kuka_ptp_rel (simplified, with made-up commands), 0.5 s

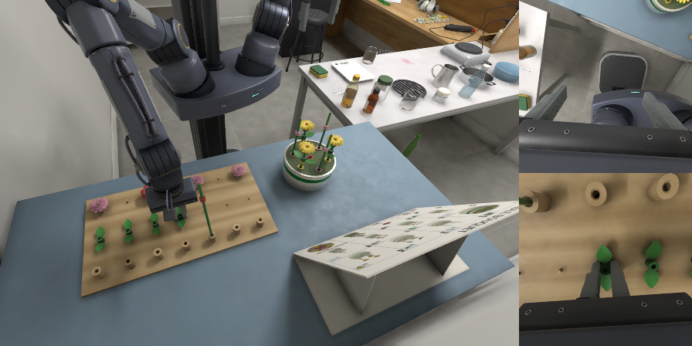R joints 30 43 6 91 -34 42 14, 472 -397 24, 0 0 -100, -26 -97 0, 14. L joints -32 -8 -6 110 -19 87 28, 297 192 351, 0 0 -100, 0 -100 0, 110. Torso joints 575. Camera 863 -456 632, -49 41 -76, 59 81 6

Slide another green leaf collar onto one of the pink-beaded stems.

R: PTP_REL {A1 -6.32, A2 -7.22, A3 2.38, A4 2.92, A5 1.58, A6 6.99, A7 0.84}
R: GRIP(0.1)
L: PTP_REL {A1 0.00, A2 0.05, A3 -0.01, A4 -0.05, A5 0.01, A6 0.01, A7 -0.01}
